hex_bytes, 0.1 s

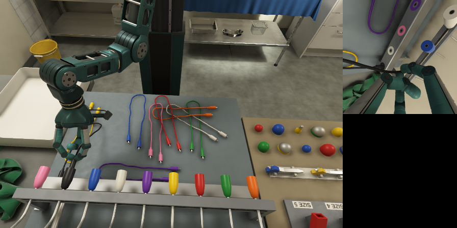R -265 532 249, -2 71 -71, -3 -71 -71, 17, tips 0 30 107, 9 5 147, -9 5 147. Base. Camera 1526, 2 79 61, 100 -3 0

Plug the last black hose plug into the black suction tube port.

800800800800800800C79800800800800800800800800800800800800
